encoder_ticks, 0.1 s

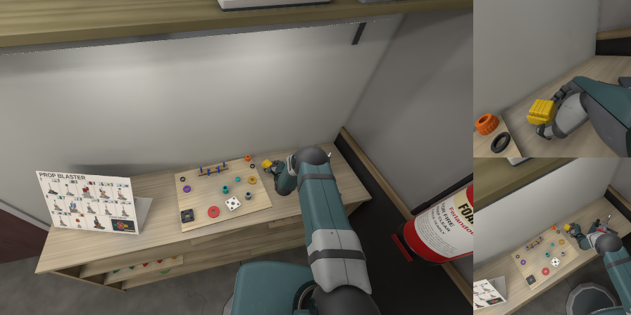R joints -9 83 84 -48 65, 708 136 15, 48 63 -61, 79 -61 0, 35, tips 15 12 124, 15 80 125, 6 43 74. Torso joints 781. Base. Head 11 51. Camera 15 187 927, 61 12 -78, 19 -98 0
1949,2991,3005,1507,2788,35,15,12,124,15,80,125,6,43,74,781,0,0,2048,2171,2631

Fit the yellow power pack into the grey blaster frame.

1949,2989,3006,1513,2784,29,15,17,124,15,76,125,6,44,74,781,0,0,2048,2171,2631
